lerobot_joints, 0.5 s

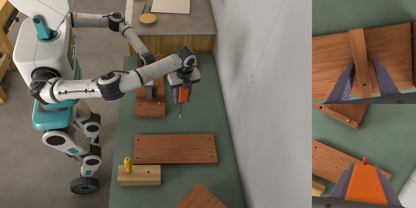R joints 110 23 -111 47 -68 93 102, 614 -257 245, 0 0 -100, 99 16 0, 42. L joints 83 4 -97 70 -95 80 59, 496 -20 37, 1 0 -100, -14 -99 0, 42. Torso joints 366. Base. Camera 398 -1000 1180, 8 62 -78, 99 -14 -1
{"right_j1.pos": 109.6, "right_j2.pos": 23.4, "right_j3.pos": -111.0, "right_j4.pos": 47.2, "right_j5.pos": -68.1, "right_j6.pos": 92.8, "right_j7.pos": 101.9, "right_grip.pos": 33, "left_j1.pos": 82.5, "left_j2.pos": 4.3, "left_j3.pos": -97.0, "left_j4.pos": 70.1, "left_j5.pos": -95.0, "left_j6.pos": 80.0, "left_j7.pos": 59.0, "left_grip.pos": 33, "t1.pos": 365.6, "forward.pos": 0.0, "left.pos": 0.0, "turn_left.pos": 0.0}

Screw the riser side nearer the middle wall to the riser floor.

{"right_j1.pos": 109.7, "right_j2.pos": 23.4, "right_j3.pos": -111.0, "right_j4.pos": 47.3, "right_j5.pos": -68.1, "right_j6.pos": 92.9, "right_j7.pos": 102.0, "right_grip.pos": 25, "left_j1.pos": 82.5, "left_j2.pos": 4.2, "left_j3.pos": -97.0, "left_j4.pos": 70.1, "left_j5.pos": -95.0, "left_j6.pos": 80.0, "left_j7.pos": 58.9, "left_grip.pos": 0, "t1.pos": 365.7, "forward.pos": 0.1, "left.pos": 0.0, "turn_left.pos": 0.0}
